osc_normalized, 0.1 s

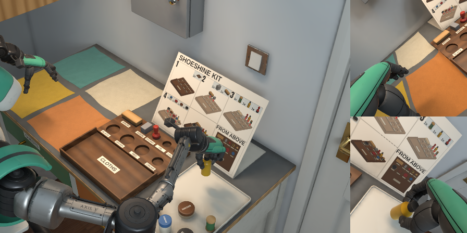R 618 -301 123, 1 0 -100, 100 2 1, 25, tips 15 25 125, 24 65 125, 6 64 126, -10 43 56, -22 42 51. L 379 316 212, 0 0 -100, -100 0 0, 96, tips 15 12 123, 21 -106 124, 4 -106 125, -13 -107 122, -28 -104 102. Base. Camera -139 -981 1172, 51 57 -65, 74 -67 1

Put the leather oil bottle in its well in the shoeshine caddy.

[0.013, 0.107, 0.000, 0.001, -0.001, 0.006, 0.79, 0.000, 0.000, 0.000, 0.000, 0.000, 0.000, 0.000, 0.000, 0.000, 0.000, 0.000, 0.000, 0.000, 0.000, 0.000, 0.000, 0.000, 0.000, 0.000, 0.000, 0.000, -1.00, 0.000, 0.000, 0.000, 0.000, 0.000, 0.000, 0.000, 0.000, 0.000, 0.000, 0.000, 0.000, 0.000, 0.000, 0.000, 0.000, 0.000, 0.000]
